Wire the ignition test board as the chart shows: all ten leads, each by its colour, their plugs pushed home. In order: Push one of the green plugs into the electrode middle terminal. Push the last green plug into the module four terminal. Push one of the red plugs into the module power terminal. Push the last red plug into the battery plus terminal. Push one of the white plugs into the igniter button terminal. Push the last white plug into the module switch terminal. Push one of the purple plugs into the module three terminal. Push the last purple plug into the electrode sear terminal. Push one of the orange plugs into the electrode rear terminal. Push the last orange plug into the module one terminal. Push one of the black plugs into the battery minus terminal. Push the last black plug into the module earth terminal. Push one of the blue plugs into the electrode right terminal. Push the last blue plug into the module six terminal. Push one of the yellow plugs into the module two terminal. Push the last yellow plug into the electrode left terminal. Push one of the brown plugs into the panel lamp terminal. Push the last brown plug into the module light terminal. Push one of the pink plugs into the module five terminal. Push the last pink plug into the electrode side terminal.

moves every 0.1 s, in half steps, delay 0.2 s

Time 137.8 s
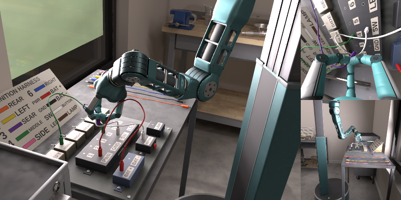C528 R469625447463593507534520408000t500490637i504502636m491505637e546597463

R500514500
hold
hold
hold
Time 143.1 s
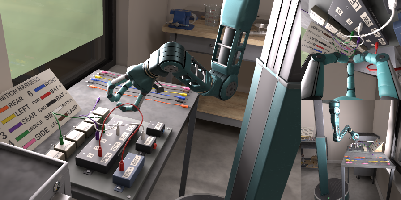C528 R480610458424565493490478403014t500484636i514508637m487507637e568602479

R488488563431576547500
R484492561433578548500
R481498562434578546500
R479498561434580544500
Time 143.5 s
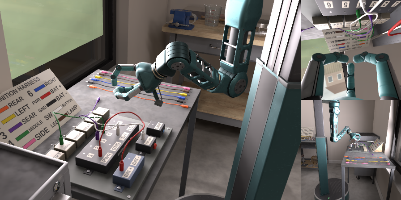C528 R478607471408537513463428441014t500484636i513508637m487507637e575601483

R479500561435580542500
R478502560436582540500
R475504561435584538500
R472504562435584538500
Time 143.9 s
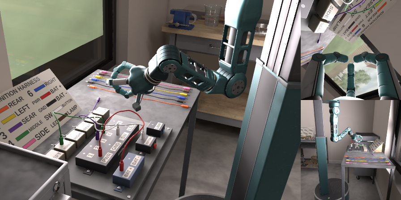C528 R473606485417524550473404501014t500484636i513508637m487507637e571602481

R472508562436584536500
R473510565437584534500
R471512564435584533500
R471516566436586531500
